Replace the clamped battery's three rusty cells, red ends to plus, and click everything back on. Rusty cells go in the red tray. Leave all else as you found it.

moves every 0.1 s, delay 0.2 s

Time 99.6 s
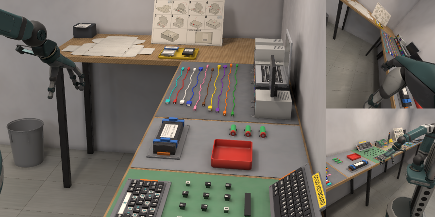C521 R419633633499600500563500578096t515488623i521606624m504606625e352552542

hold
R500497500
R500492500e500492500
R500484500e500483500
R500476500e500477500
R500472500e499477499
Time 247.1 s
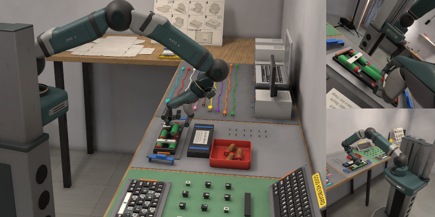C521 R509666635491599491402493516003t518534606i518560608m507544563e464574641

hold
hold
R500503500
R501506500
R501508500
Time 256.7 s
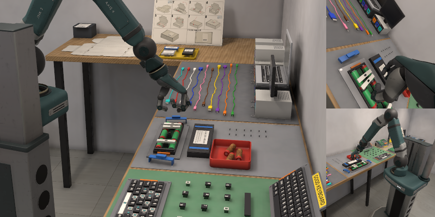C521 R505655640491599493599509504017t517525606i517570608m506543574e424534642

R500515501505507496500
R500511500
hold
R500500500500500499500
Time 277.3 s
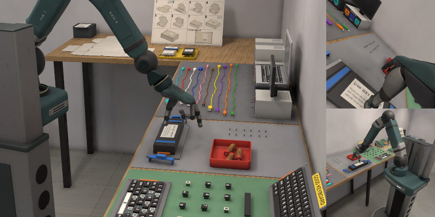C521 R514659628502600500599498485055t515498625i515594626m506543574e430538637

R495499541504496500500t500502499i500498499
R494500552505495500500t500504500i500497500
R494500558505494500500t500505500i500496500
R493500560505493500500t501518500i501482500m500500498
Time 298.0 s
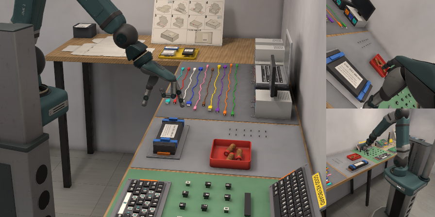C521 R498637614499599488599499488072t515488623i516605624m506544574e405528639

hold
hold
hold
hold
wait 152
done
